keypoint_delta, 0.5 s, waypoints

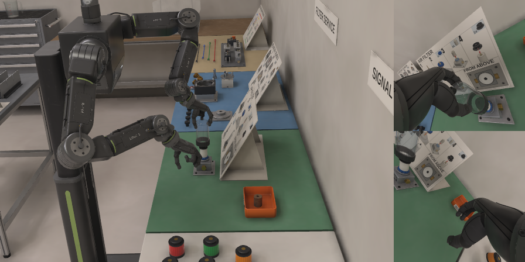R -74 821 1479, 0 100 0, 97 0 24, 44, tips 13 11 104, 20 68 105, 5 68 105, -9 34 56, -18 33 50. L -18 797 1765, 0 100 0, -90 0 -43, 45, tips 13 -11 105, 20 -68 106, 5 -69 105, -9 -36 47, -18 -35 43. Base. Camera 1002, -2 42 91, 100 5 0

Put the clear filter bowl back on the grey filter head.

R500500500505500501496500499t500499500i500500500l499500499 L501546498525500493476500509t501476495i499511499m500512497r500501500l501501501 B500500500
